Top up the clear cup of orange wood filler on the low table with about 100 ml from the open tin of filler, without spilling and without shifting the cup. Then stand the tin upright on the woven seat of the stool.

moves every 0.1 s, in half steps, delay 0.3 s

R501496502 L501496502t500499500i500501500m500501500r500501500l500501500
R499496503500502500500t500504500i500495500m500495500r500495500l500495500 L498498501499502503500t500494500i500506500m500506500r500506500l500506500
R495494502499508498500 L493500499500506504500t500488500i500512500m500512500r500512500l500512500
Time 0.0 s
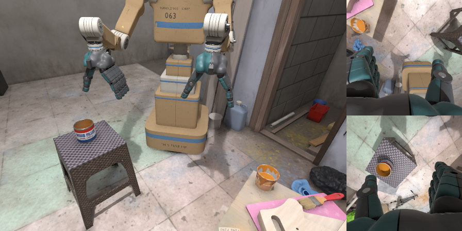C532 R420588458500600501598500481157t500404681i543593684m514593684r486593684l457593684e425547536 L537582429500600501402500519156t500597680i543407683m514407683r486407683l457407683e566542503

R487490501499514498500t500504500 L488502497499510507500t500488500i500512500m500512500r500512500l500512500
R482488499498522496500t500504500i500497500m500497500r500497500l500497500 L480502494496514511500t500489500i500511500m500511500r500511500l500511500
R478486499498528495500t500501500i500499500m500499500r500499500l500499500 L472504491496518515500t500491499i500504500m500504500r500504500l500504500
R472484501498532495500t500505502i500498501m500498501r500498501l500498501 L467504489495522518500t500497500i500504500m500504500r500504500l500504500
R470480500498536495500t500499500i500501500m500501500r500501500l500501500 L464502488491524519500t500497500i500503500m500503500r500503500l500503500
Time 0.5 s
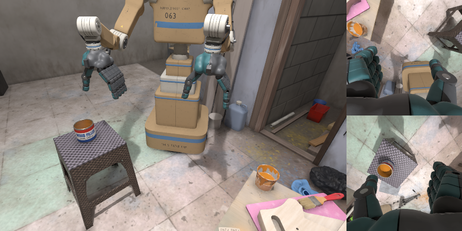C532 R418587458501600500596499474154t500408681i543588684m514588684r486588684l457588684e424546536 L535582428496600500403496525142t500586681i543418684m514418684r486418684l457418684e566542502

R470478500499538492500t500505501i500498500m500498500r500498500l500498500 L462502488492524521500t500499500i500501500m500501500r500501500l500501500
R470478502499536492500t500509503i500496501m500496501r500496501l500496501 L462500488490524522500t500495501i500502500m500502500r500502500l500502500
R472478501499536492500t500512503i500495501m500495501r500495501l500495501 L461496486490524522500t500501500i500499500m500499500r500499500l500499500
R472478501499536494500t500497498i500501499m500501499r500501499l500501499 L460496489490522522500t500496501i500502500m500502500r500502500l500502500
R472476501499536494500t500497498i500501499m500501499r500501499l500501499 L459492487488520523500t500500499i500501500m500501500r500501500l500501500
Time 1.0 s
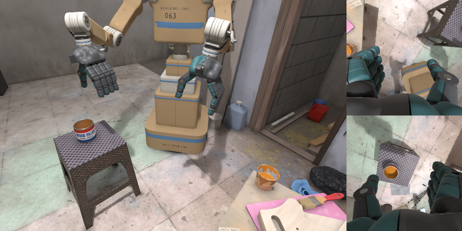C532 R410583457507600497580492441147t500413682i543585684m514585684r486585684l457585684e414542538 L523584424476597497414481548130t500580681i543424684m514424684r486424684l457424684e567541502

R473474503499534492500t500492497i500503499m500503499r500503499l500503499 L461492486486520524500t500497500
R473474503500534491500t500495498 L461490486485518524500t500492501i500503500m500503500r500503500l500503500
R471472504500536491500 L461486486485518524500t500501500i500500499m500500499r500500499l500500499
R473472503500536491500 L463484486484518522500t500502499
R474470505500536491500 L465480485482516523500i500499500m500499500r500499500l500499500
